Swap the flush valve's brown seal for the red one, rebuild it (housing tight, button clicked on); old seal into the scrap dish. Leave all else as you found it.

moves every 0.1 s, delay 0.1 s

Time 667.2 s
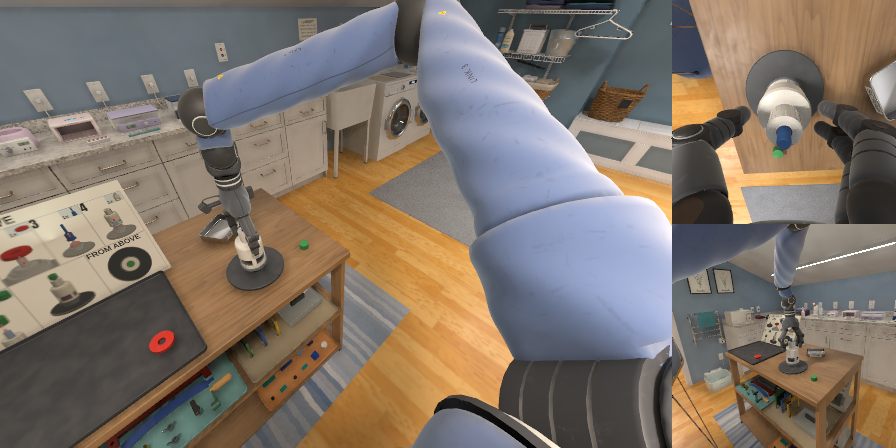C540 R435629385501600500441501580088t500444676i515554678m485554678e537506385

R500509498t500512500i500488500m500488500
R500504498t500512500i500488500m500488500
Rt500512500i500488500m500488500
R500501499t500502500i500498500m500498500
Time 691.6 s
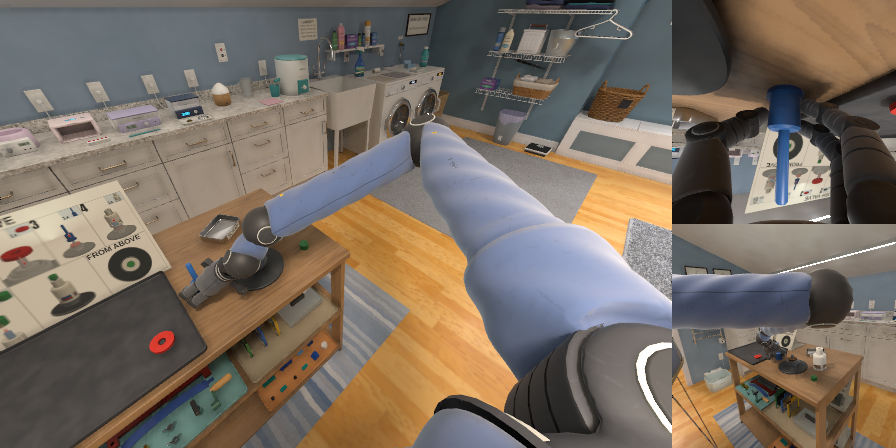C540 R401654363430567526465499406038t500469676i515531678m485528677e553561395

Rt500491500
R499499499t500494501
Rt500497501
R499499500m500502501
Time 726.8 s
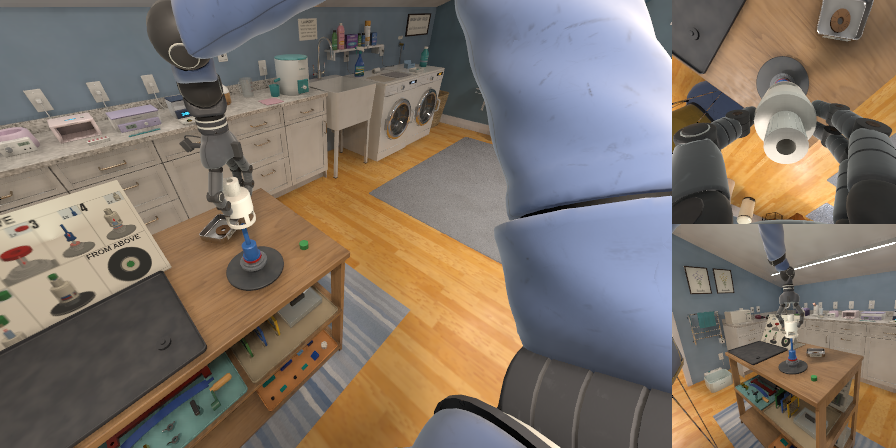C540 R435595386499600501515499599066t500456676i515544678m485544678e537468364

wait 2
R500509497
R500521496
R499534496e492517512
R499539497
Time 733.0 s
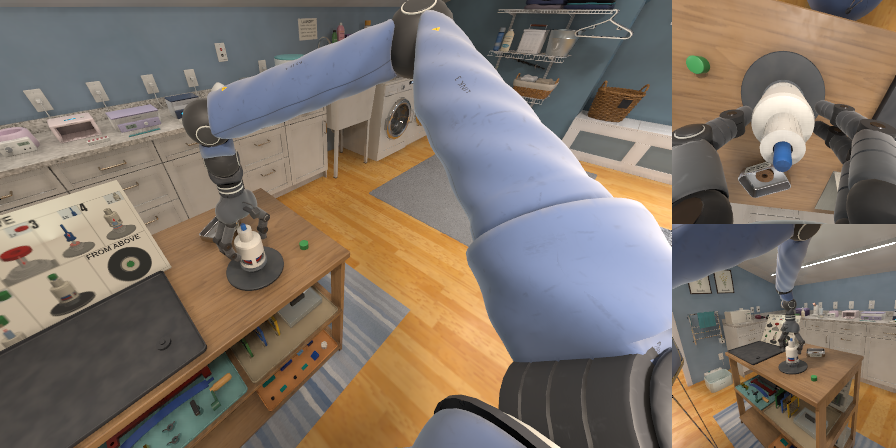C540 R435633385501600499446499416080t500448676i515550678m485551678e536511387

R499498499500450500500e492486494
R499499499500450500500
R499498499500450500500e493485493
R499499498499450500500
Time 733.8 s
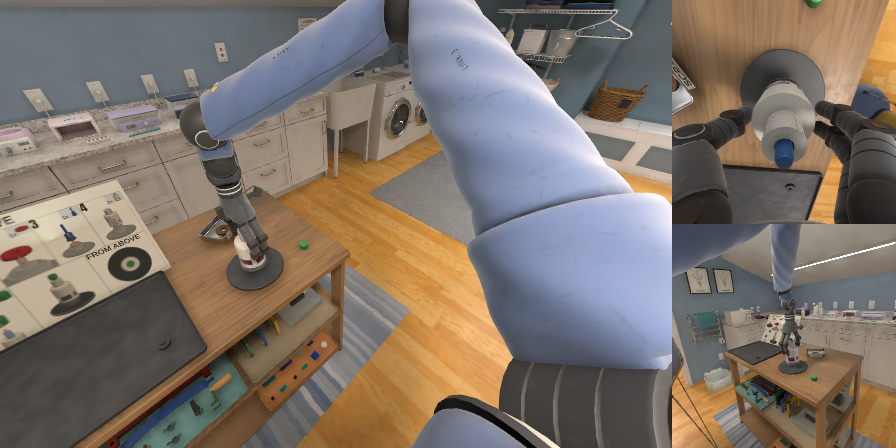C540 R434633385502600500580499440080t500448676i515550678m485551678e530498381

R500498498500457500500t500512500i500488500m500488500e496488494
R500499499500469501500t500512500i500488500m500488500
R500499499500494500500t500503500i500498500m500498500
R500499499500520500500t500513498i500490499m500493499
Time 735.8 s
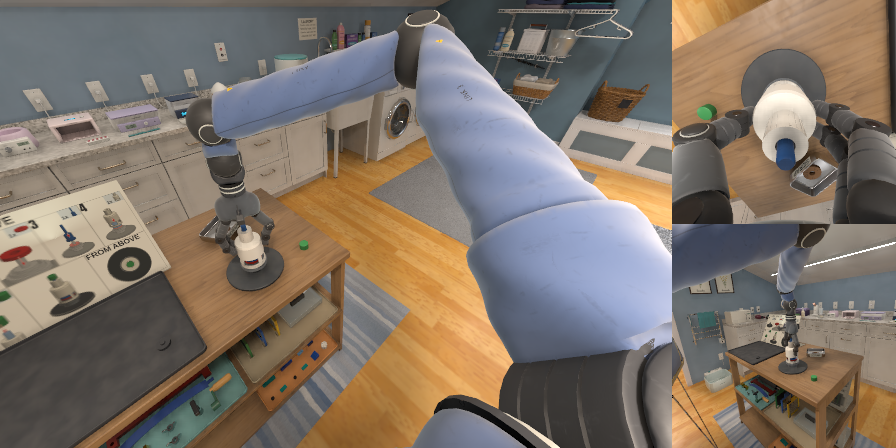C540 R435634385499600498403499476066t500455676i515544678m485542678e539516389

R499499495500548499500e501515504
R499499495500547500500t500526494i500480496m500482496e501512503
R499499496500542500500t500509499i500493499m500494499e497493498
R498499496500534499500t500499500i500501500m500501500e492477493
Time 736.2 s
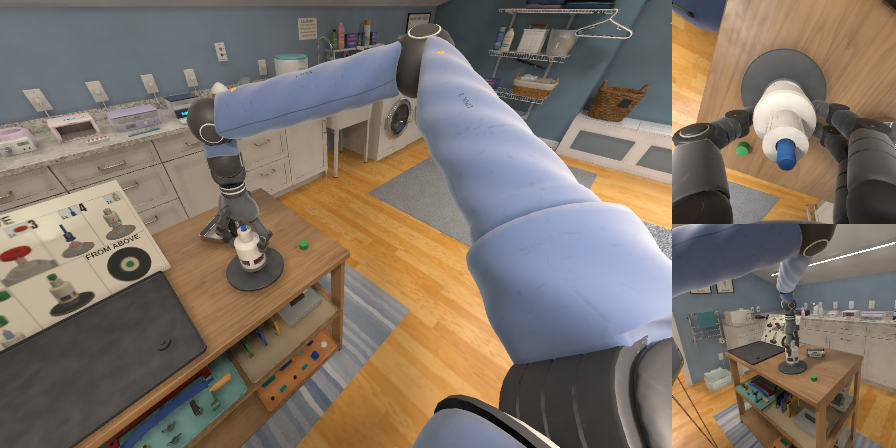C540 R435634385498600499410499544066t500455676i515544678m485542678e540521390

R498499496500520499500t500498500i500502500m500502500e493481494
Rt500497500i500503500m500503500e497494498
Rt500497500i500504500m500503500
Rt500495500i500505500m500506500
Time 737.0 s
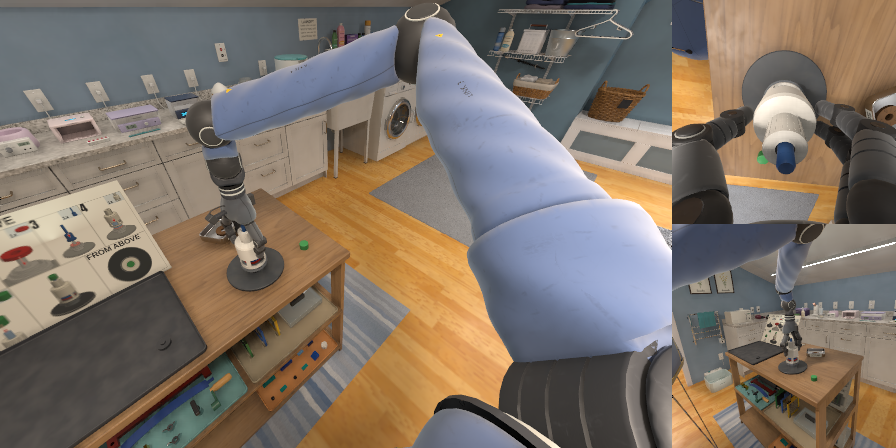C540 R435634384499600499423500564080t500448676i515550678m485551678e538514388

R499499499500467500500e497492497
R500499499500457500500
R500498499500452500500e496487495
R499498499500450500500
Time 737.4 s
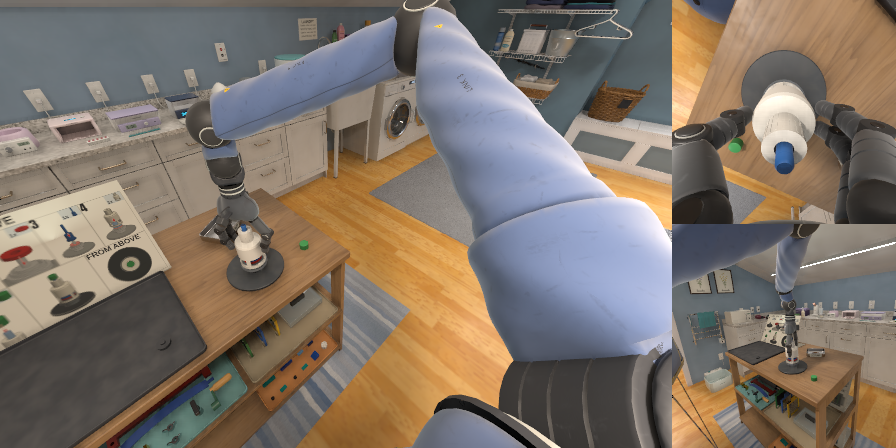C540 R435634384499600499401499517080t500448676i515550678m485551678e537510387

R499498499500450500500e493486494
R499498500500451500500
R500499499500451500500e493487494
R500499499500451500500
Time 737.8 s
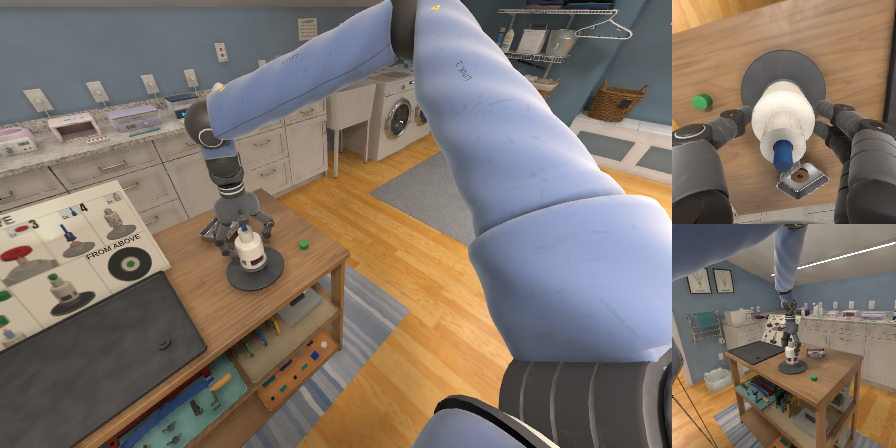C540 R435634385500600498416499446080t500448676i515550678m485551678e534504384

R499498499500451500500e491486493
R499498499500451500500
R499498499500451500500e491486492
R499499499500450500500
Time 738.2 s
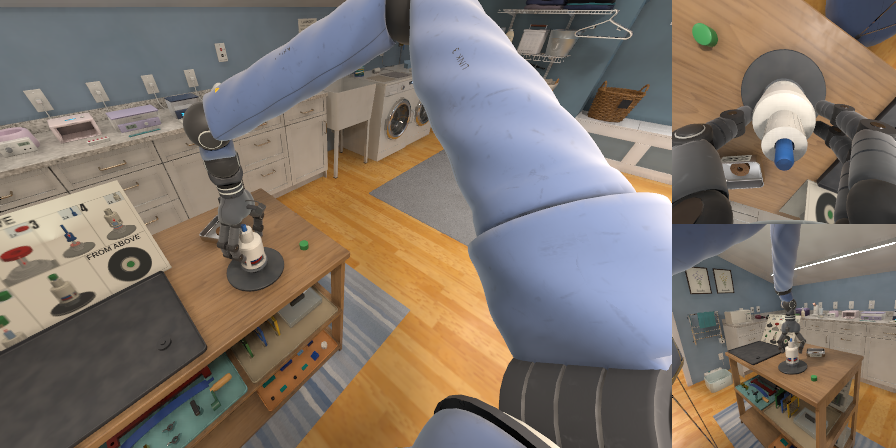C540 R435634385501600499474499403080t500448676i515550678m485551678e531497381

R499498499500449500500e489484490
R500499498500448500500
R499498498500448500500e489484489
R499498499500449500500
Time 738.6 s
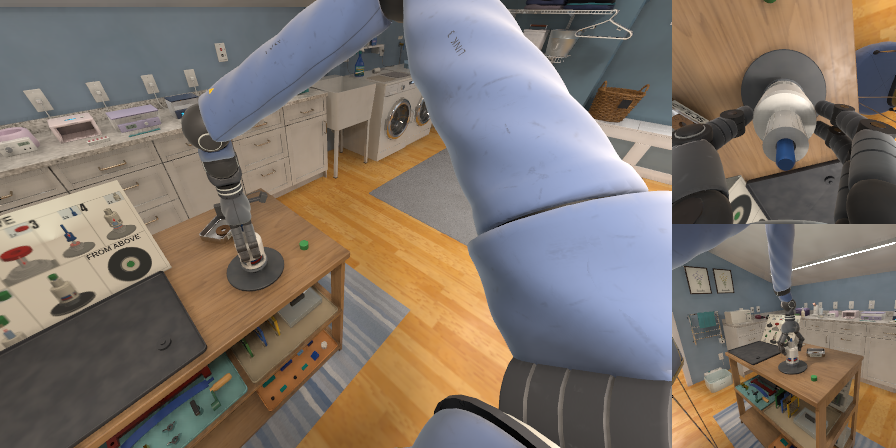C540 R435634384502600500548499412080t500448676i515550678m485551678e527490377

R499498499500449500500e489485489
R500499499500448500500
R500498499500448500500e489485488
R500498498500450500500t500505500i500495500m500495500
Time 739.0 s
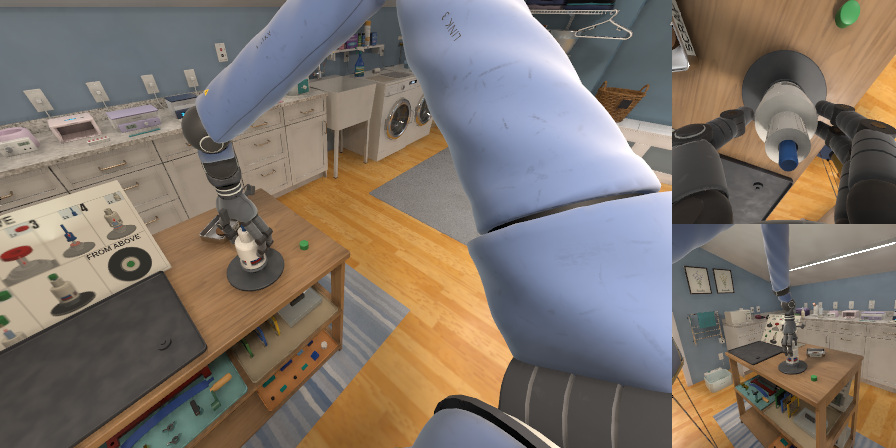C540 R434634385501600501596499471080t500448676i515550678m485551678e522482372

R500498498500457500500t500512500i500488500m500488500e504504504
R500499498500470500500t500512500i500488500m500488500e517524519
R500500499499497500500t500503500i500498500m500498500e524540529
R499500500500523500500t500513497i500489498m500491498e523546530
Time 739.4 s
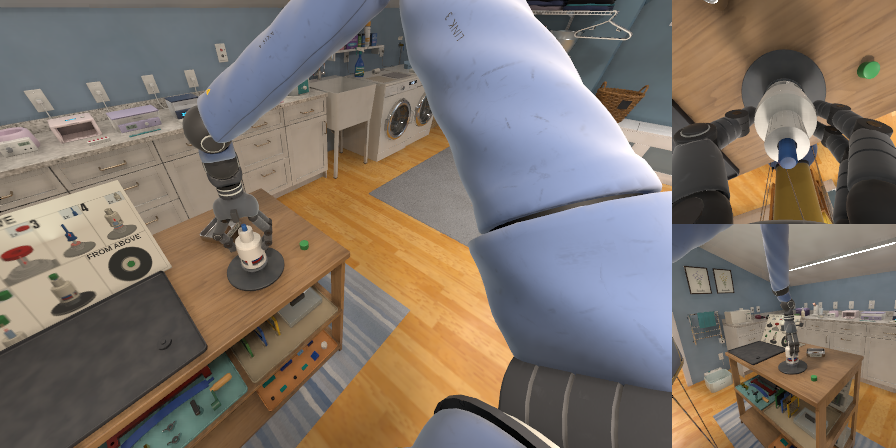C540 R435633385501600502597499523068t500454677i515545678m485544678e523483372

R499500500500540500500t500526493i500481496m500482496
R499500499501549500500t500531491i500477495m500478495
R499500499501553500500t500533491i500474495m500474495
R499500499500553500500i500473495
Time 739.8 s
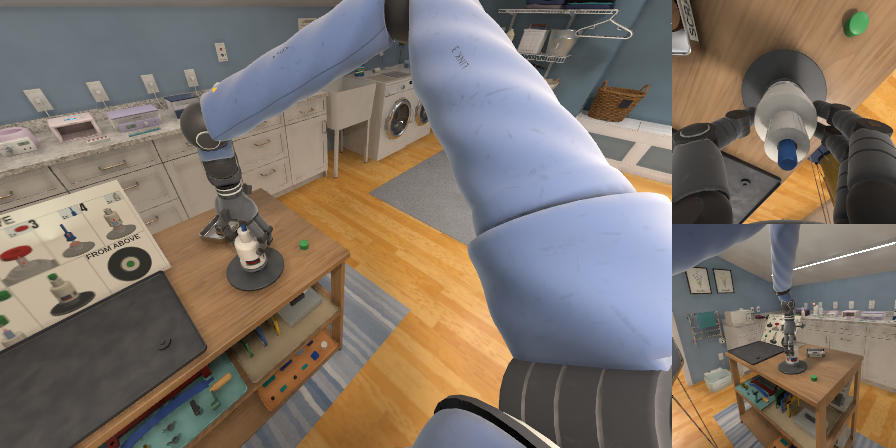C540 R434634385501600501594499465066t500456676i515544678m485544678e530497381

R500500499500552500500e505519509
R500500498500551500500
R500500498500549500500
R500500498500547500500e502510504
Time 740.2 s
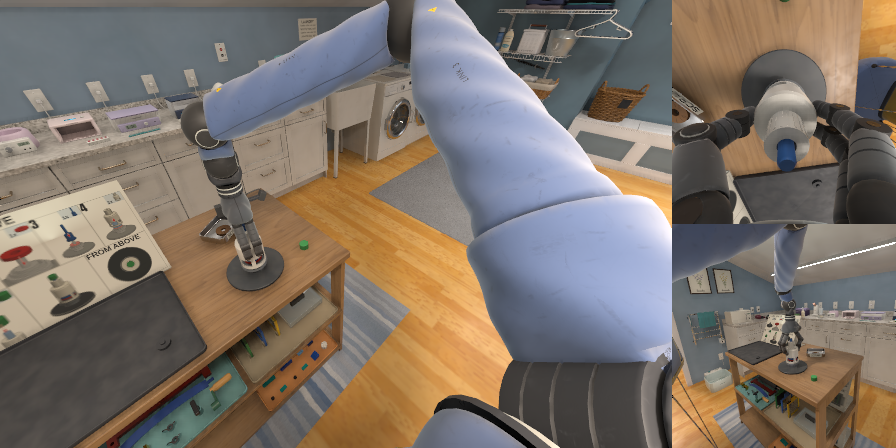C540 R435634385501600499544499410066t500456676i515544678m485543678e533504385

R500500498501547499500e500505502
R500500497501548499500
R500500498500549500500e506515506
R500500498500549500500
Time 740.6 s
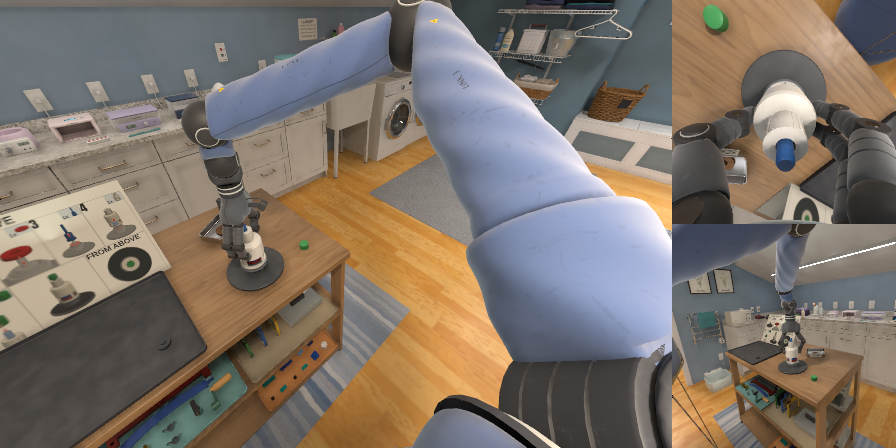C540 R435634385501600499475499403066t500455676i515543678m485543678e535508386

R500500497501549500500
R499500497501549500500
R499500497500549500500e504516505
R499500497500549499500
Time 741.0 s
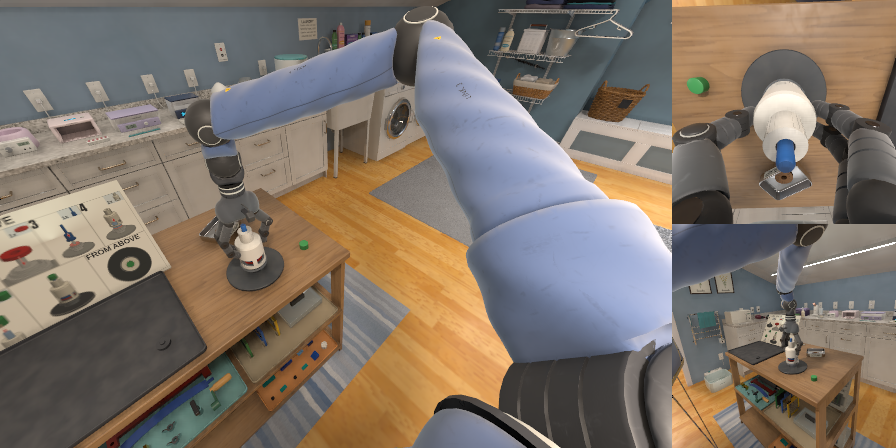C540 R435634385500600499417499444065t500455676i515543678m485543678e538515389

R499500497500549499500
R499500497500549500500e502514504
R499500497500546500500e500504501
R498500497500540499500e495486496
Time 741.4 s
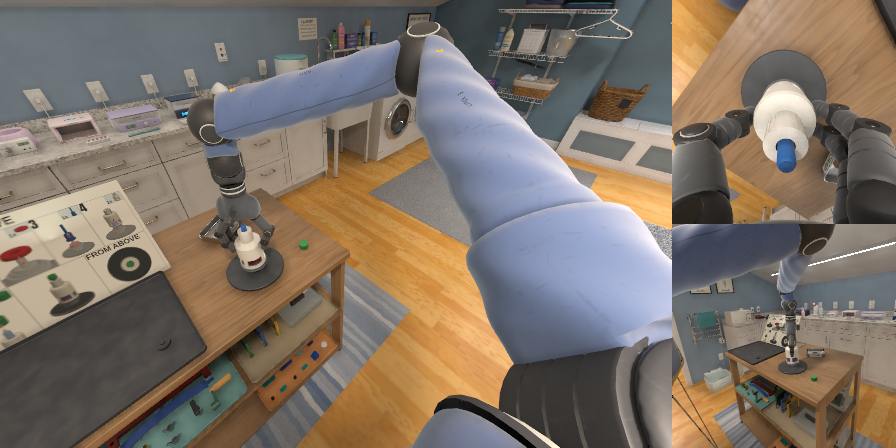C540 R435634385498600498401499513066t500455676i515543678m485543678e540520390

R498500497500533499500e493478493
R498500497501526499500
R498500497500520500500
R498500498499514500500e499503501
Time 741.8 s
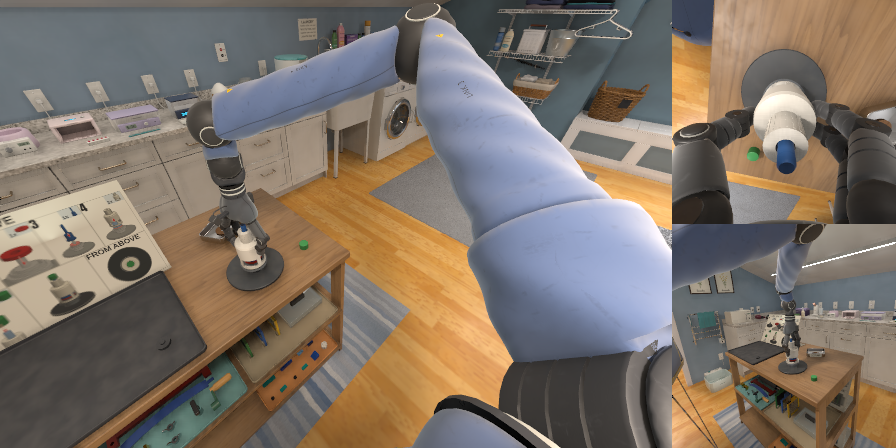C540 R435634385499600500417499555066t500455676i515543678m485543678e538514389

R498500498500510500500
hold
hold
hold
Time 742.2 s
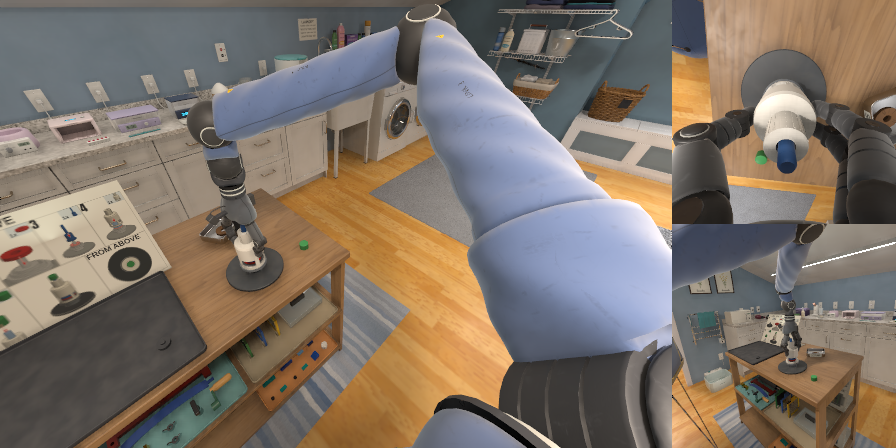C540 R435634384498600500423499563066t500455676i515543678m485543678e539514389

Rt500521496i500485498m500485498
R499501499t500504500i500497500m500497500
Rt500499500i500501500m500501500
Rt500498500i500502500m500502500
Rt500497500i500504500m500503500
Rt500495500i500506500m500506500
Rt500490500i500509500m500510500
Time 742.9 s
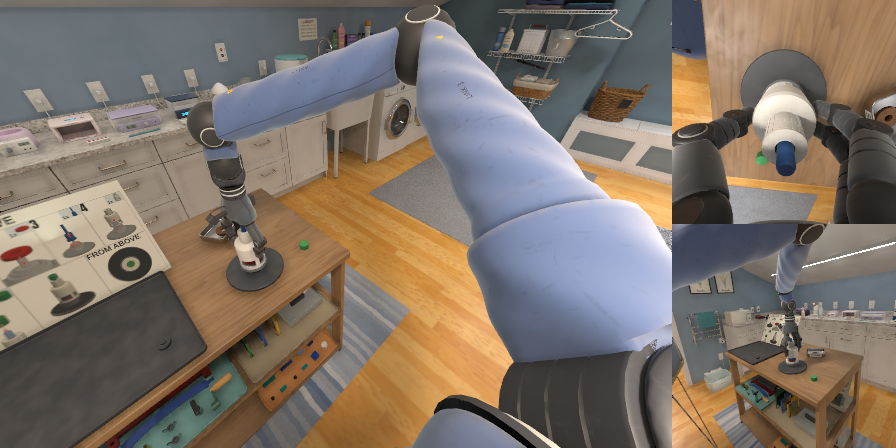C540 R435635384498600500423499564072t500452676i515546678m485545678e539515389

Rt500493500m500508500
hold
hold
R500494498
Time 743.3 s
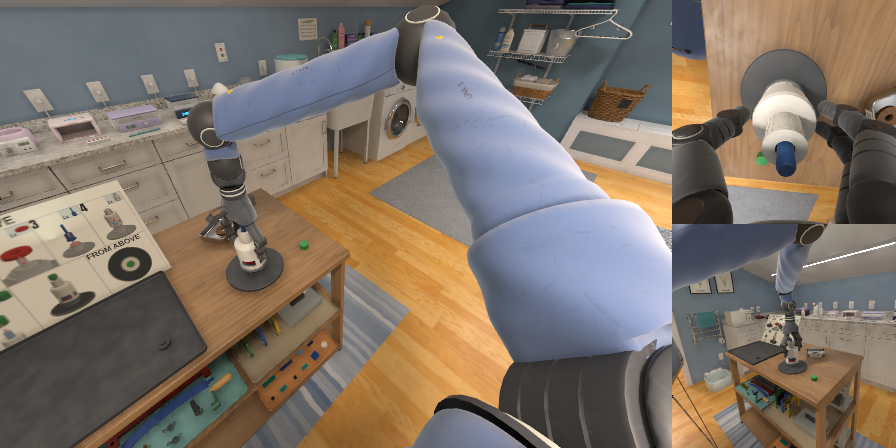C540 R435635384498600500424499565088t500444677i515554678m485554678e539515389

R500486498
R499478499
R499475499t500501500i500499500m500499500e501483494
R504476504503496501500t500509500i500491500m500491500e508478493
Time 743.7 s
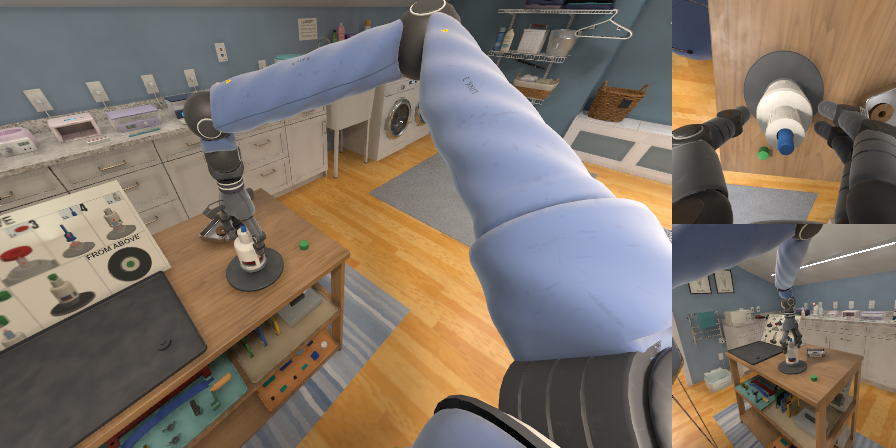C540 R435629384498600500424499565088t500444677i515555678m485554678e540512388

R512479511507488504500t500512500i500488500m500488500e523480494
R524488519512481507500t500512500i500488500m500488500
R534500523515477509500t500512500i500488500m500488500
R540510523518475509500t500512500i500488500m500488500
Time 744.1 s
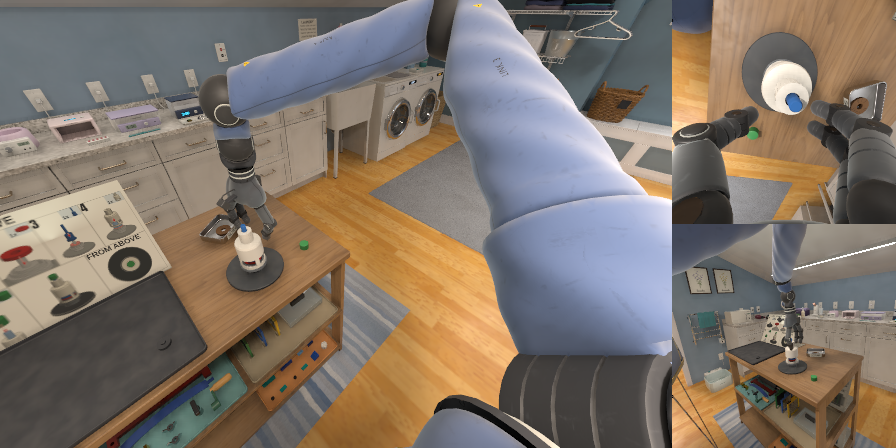C540 R442622391490599511413486547065t500456677i515543678m485543678e550504386

R541516520520475508500t500504499i500497499m500497499e569516498
R541521515521475506500t500514497i500489498m500489498e569522496
R541523510522476505500t500503500i500498500m500497500e571531494
R540526507522478504500t500514497i500489498m500489498e572539492
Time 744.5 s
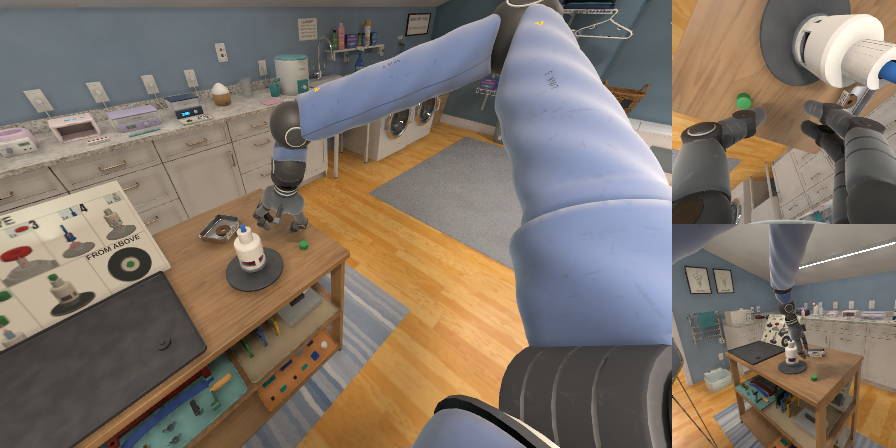C540 R458630400472590532405468505042t500468675i515533677m485532677e578509384

R537527505522480503500t500498501i500501501m500501501e568545490
R532527503521482502500t500496501e565549487
R527527502520484501500e561551484
R522525501518487501500
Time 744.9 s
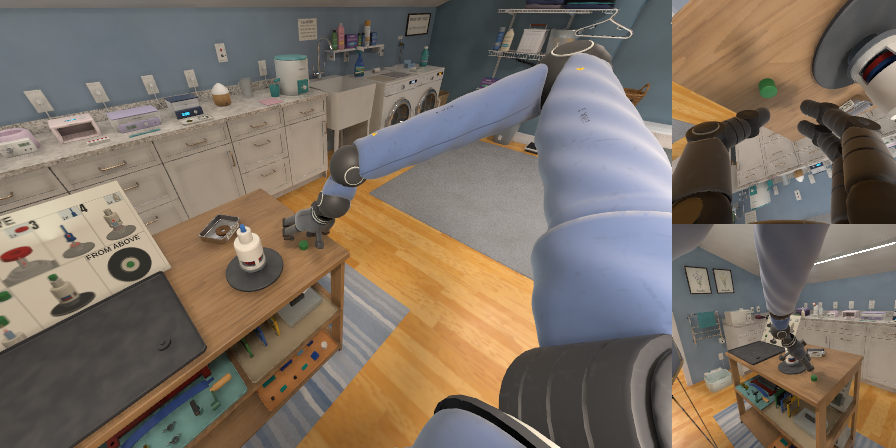C540 R472641403457577548410469469040t500469676i515531678m485531678e605526380

R514520502514490501500e545551484
R506514503510493501500e534544486
R501507501506496501500e521528490
hold
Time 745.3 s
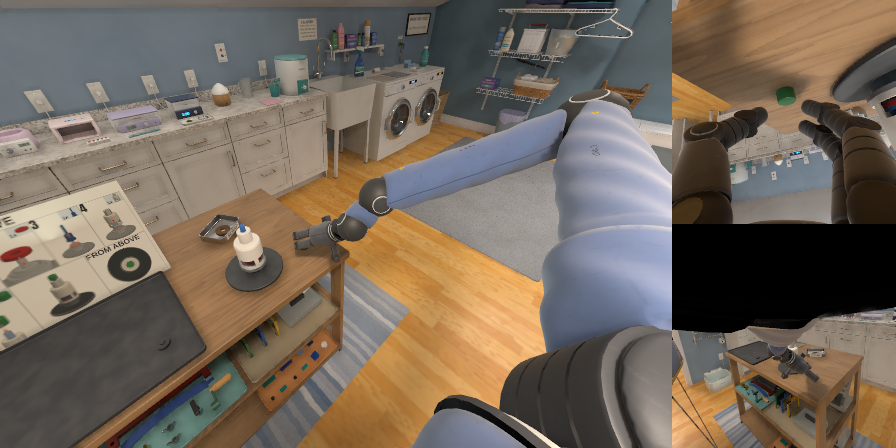C540 R477648404451568555415477453043t500467676i515532678m485532678e621544375

R499499499
R500500499500500500500
hold
hold
R495503502
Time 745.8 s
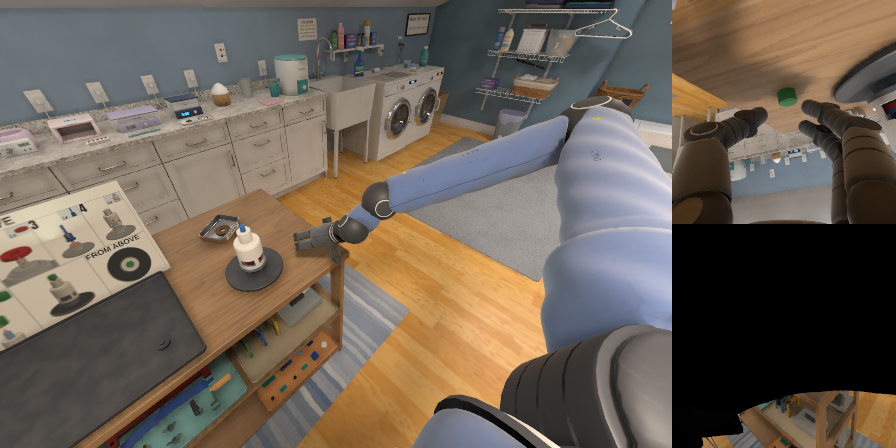C540 R478649404450567555416477452043t500467676i515532678m485532678e623547374

R491508506
R489512509
R488512510
R490511508501500500500
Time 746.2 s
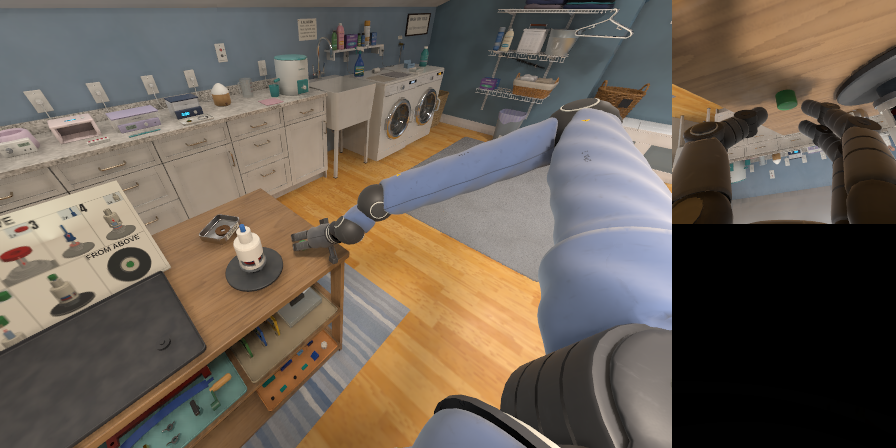C540 R475652407450567555415477452043t500467676i515532678m485532678e620548376

R493507506t500503500i500496500m500496500
R496504503t500511500i500489500m500488500
R498501501i500488500
R498501500t500511500i500488500m500488500
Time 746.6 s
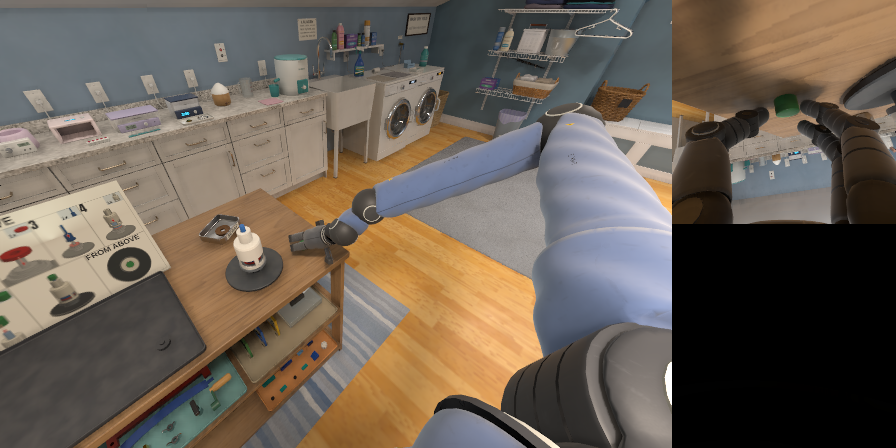C540 R472656410450566556415477452035t500470676i515528678m485528678e616551378

R498501500t500503499i500497499m500497499
Rt500513494i500489495m500491496
Rt500524489i500480491m500485493
Rt500526487i500476490m500483492
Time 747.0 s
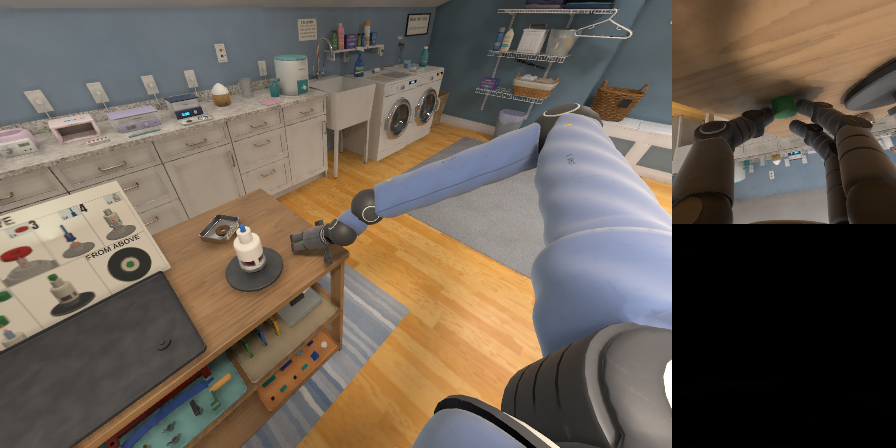C540 R471656411450566556415477452021t500477676i515524678m485517677e616551379

Rt500525489i500474491m500487495
R499498499i500470489
R499492499t500521491m500498500e501494499
R498484499i500468487
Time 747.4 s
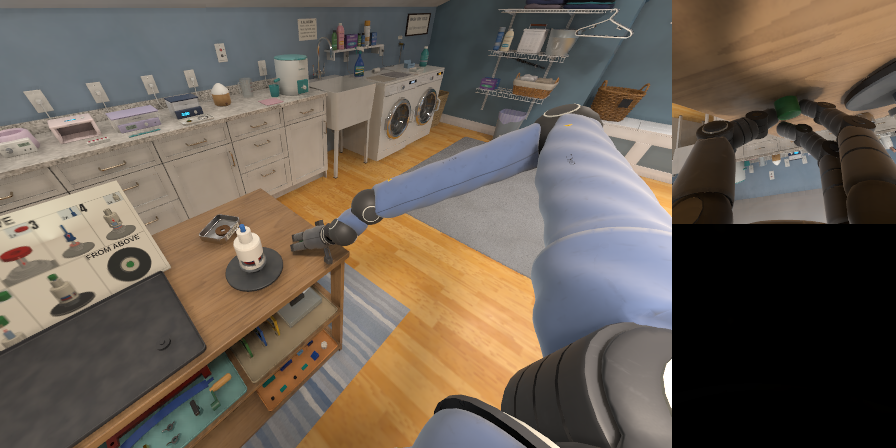C540 R471656411450566556415477452009t500483673i515527679m485500670e616551378

R497475497500499500500t500514494i500470489m500504502
R496468495500498500500t500509497i500475491m500507503
R492459494500496500500t500503500i500479494m500511505e504479496
R488454491499495499500t500506498i500479493m500507503e498472498
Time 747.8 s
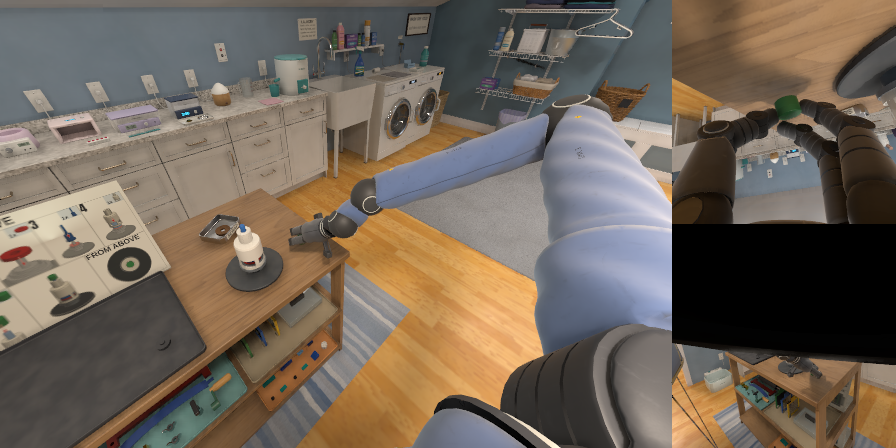C540 R470647410449566555416477450010t500483674i515528679m485503671e617546377

R484452489499495499500e495471499
R481453488500495499500t500514494i500481493m500498499e492472500
R479455486500495500500t500517493i500479492m500496498e488474501
R476457483500495500500t500520491i500476491m500494497e487472501
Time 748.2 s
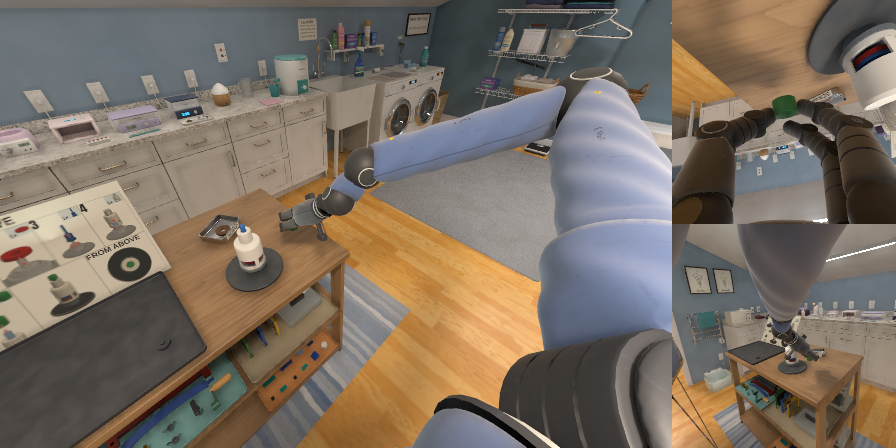C540 R464628406445566551420477444016t500479676i515525678m485509674e615534377

R473459482500495500500t500518492i500477491m500496498e482474503
R469464479500495499500t500515494i500478492m500500501e477477506
R465472476500495499500t500508497i500482494m500506503e471479508
R463479474500495500500t500507498i500483495m500507503e467481508
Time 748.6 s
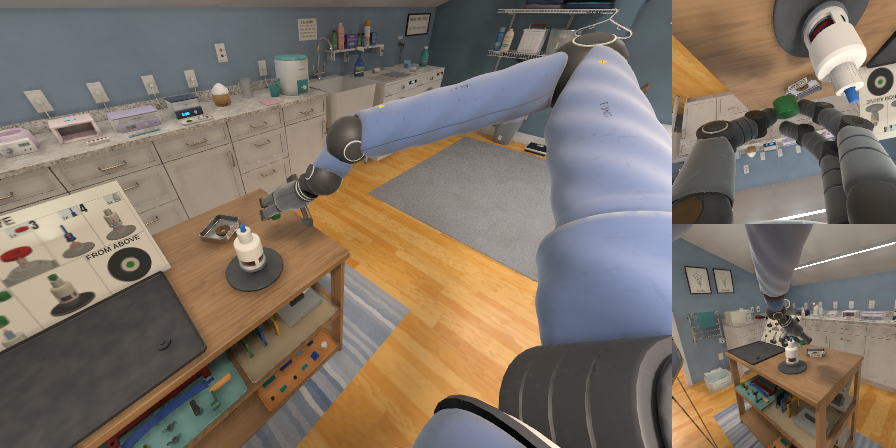C540 R453612399442567547425477438012t500481675i515525678m485505672e606522379

R465487475500495500500e468486508
R469492478500495501500e472493507
R476496483501497501500t500511497i500483495m500499500
R484498488501498501500
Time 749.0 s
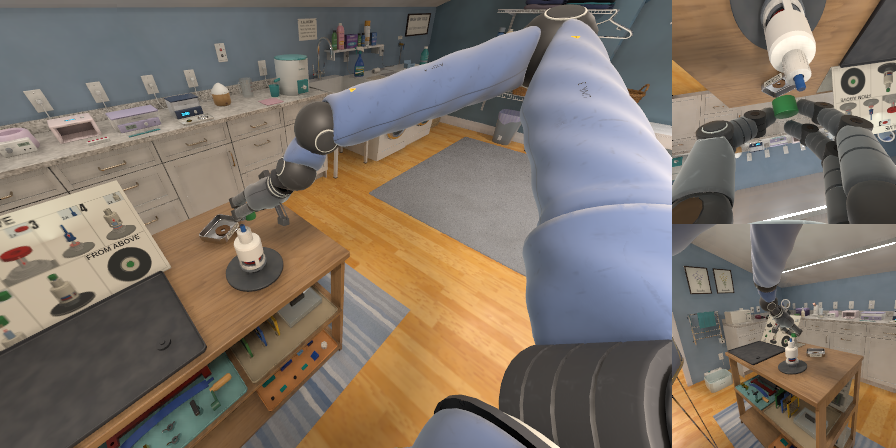C540 R439606389438567542429477433017t500479676i515525678m485511675e591514382

R492499493
hold
hold
R499498498
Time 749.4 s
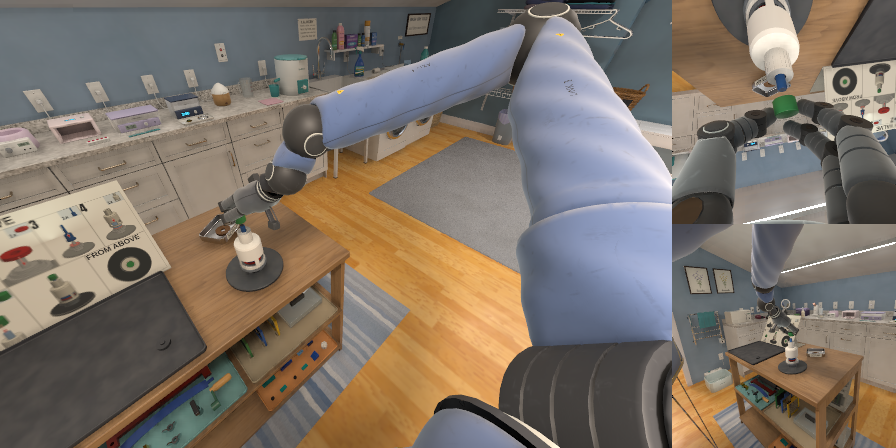C540 R435606386437566542431477432016t500479676i515525679m485510675e587514384

hold
hold
hold
R501504498499500500500
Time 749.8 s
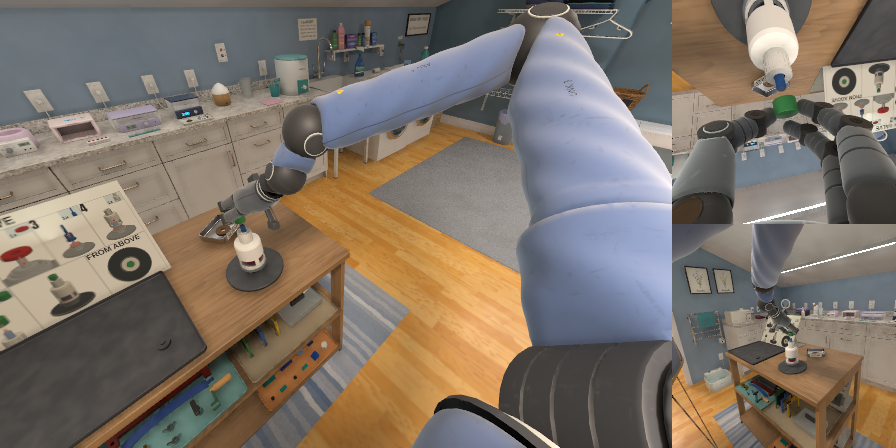C540 R434606386437566542431477432016t500479676i515525679m485510675e586514384

R501508497498500501500
R500510498498500501500
R500509498
R499508498t500510496i500482494
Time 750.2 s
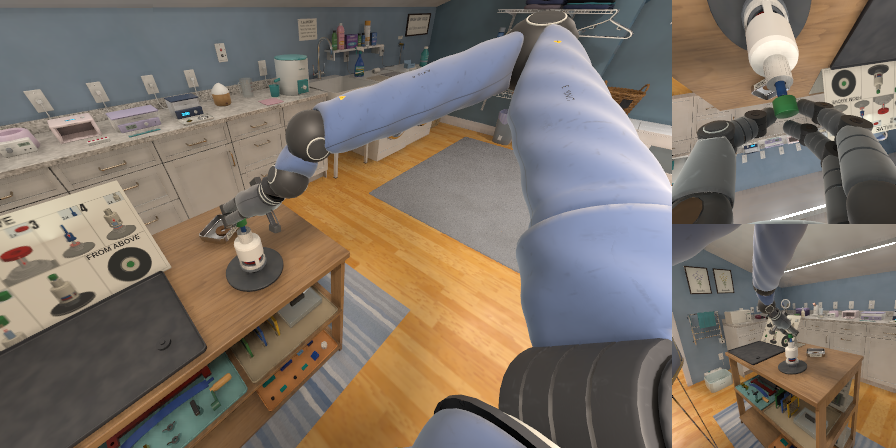C540 R435609386437566540431475432016t500479676i515525679m485510675e588517384

R499507498
R500507498
R500506499e503504500
R500505499t500512495i500480493m500498499e502503500
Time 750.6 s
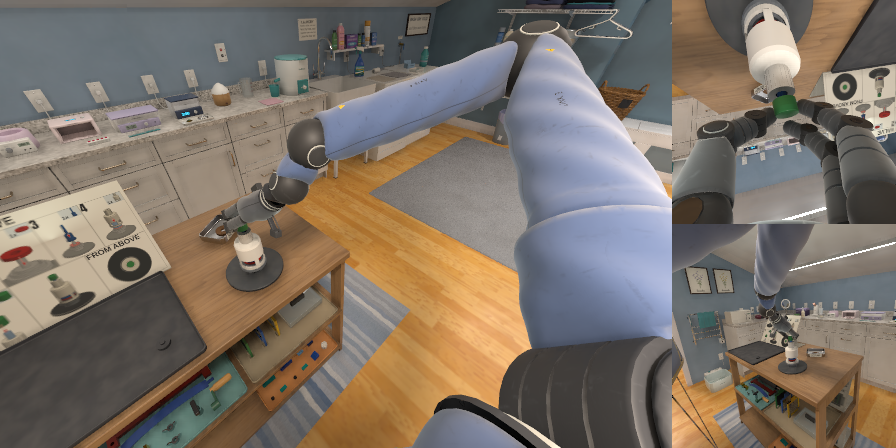C540 R435612385436566540431475432016t500480676i515525679m485510675e587520385

R499507498t500514494i500478492m500496498e502508502
R499507499t500517493i500475491m500494498e502508502
Rt500519492i500472489m500493497e502506501
Rt500521491i500469488m500493497
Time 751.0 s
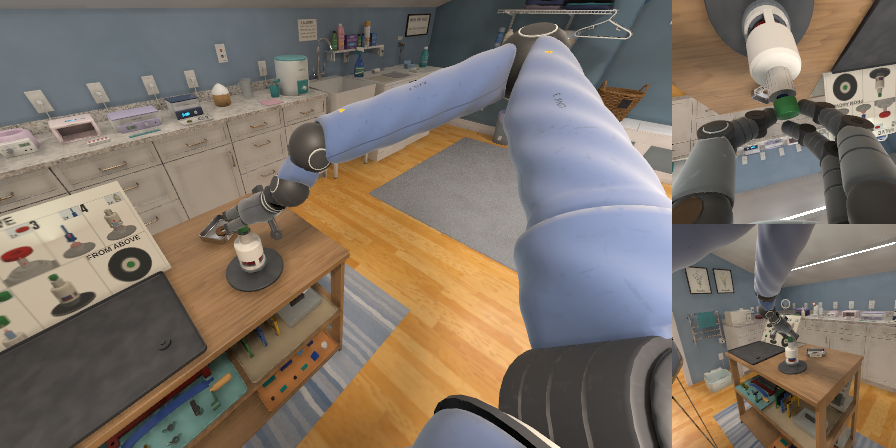C540 R435613386436566540431474432013t500481675i515526679m485506673e587520386

R499505498t500523490i500467487m500493497
R499504498t500517493i500474491m500497499
R499501498t500506498i500491498m500501501
R499497498t500499500i500500501m500505502
